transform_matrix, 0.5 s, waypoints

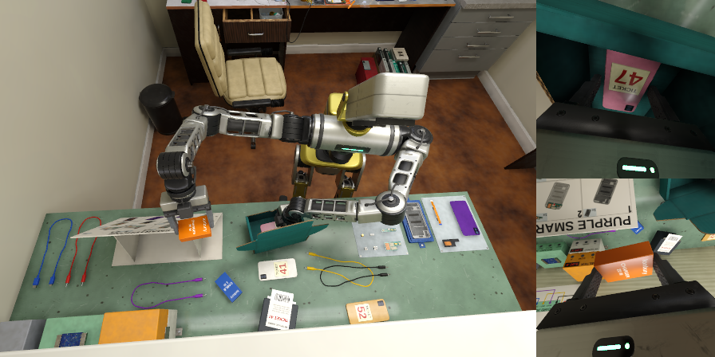R 455 -466 350, 39 11 -91, -32 95 -2, 83. L 332 -215 17, 8 -22 -97, 93 36 0, 82. Base. Camera 650 -257 1056, -46 -3 -89, -11 99 3
right matrix: -0.863 -0.317 0.394 0.455 -0.298 0.948 0.111 -0.466 -0.409 -0.021 -0.912 0.350; gripper: 0.083
left matrix: -0.349 0.933 0.083 0.332 0.906 0.359 -0.224 -0.215 -0.239 -0.003 -0.971 0.017; gripper: 0.082
base: 0.000 0.000 0.000

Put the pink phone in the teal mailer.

right matrix: -0.861 -0.322 0.394 0.442 -0.301 0.946 0.116 -0.438 -0.410 -0.019 -0.912 0.343; gripper: 0.081
left matrix: -0.341 0.936 0.091 0.332 0.908 0.352 -0.228 -0.214 -0.245 0.005 -0.969 0.043
